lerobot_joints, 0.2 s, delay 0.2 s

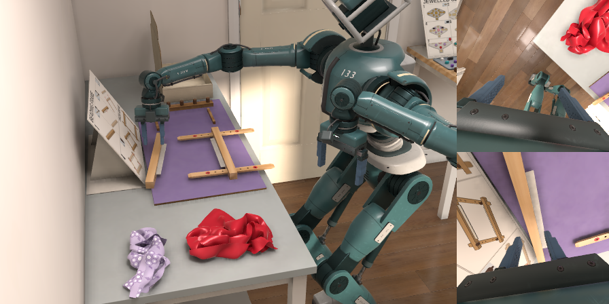R joints 87 29 -91 41 -80 80 -60, 643 -283 91, 7 19 -98, -94 34 -1, 46. L joints 132 84 -106 129 -70 107 -112, 299 338 246, -1 0 -100, 34 -94 0, 110. Torso joints 315. Base. Camera 949 1353 971, -29 -82 -49, -94 34 -2
{"right_j1.pos": 86.9, "right_j2.pos": 29.3, "right_j3.pos": -91.1, "right_j4.pos": 40.7, "right_j5.pos": -79.7, "right_j6.pos": 80.0, "right_j7.pos": -60.2, "right_grip.pos": 42, "left_j1.pos": 132.3, "left_j2.pos": 83.6, "left_j3.pos": -106.4, "left_j4.pos": 128.9, "left_j5.pos": -69.5, "left_j6.pos": 107.1, "left_j7.pos": -112.1, "left_grip.pos": 100, "t1.pos": 314.5, "forward.pos": 0.0, "left.pos": 0.0, "turn_left.pos": 0.0}

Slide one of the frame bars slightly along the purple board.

{"right_j1.pos": 86.9, "right_j2.pos": 29.4, "right_j3.pos": -91.0, "right_j4.pos": 40.8, "right_j5.pos": -79.7, "right_j6.pos": 79.9, "right_j7.pos": -60.2, "right_grip.pos": 42, "left_j1.pos": 132.3, "left_j2.pos": 83.6, "left_j3.pos": -106.4, "left_j4.pos": 129.0, "left_j5.pos": -69.5, "left_j6.pos": 107.1, "left_j7.pos": -112.0, "left_grip.pos": 100, "t1.pos": 314.5, "forward.pos": -1.7, "left.pos": -1.9, "turn_left.pos": 0.0}
